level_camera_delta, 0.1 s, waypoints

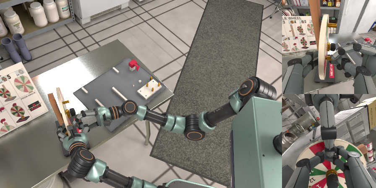R -205 873 453, -92 -4 -38, -16 -87 46, 0, tips 0 -9 144, 12 9 147, -12 -4 141. L -218 866 438, -35 47 81, 92 0 39, 39, tips 0 28 145, 12 -28 147, -12 -28 147. Base. Camera 1127, 6 81 58, 100 -8 0

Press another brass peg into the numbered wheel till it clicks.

R497500499t500523487i500469482m500491494 L503500500500500500481t500471487i500524492m500524492 B500500500
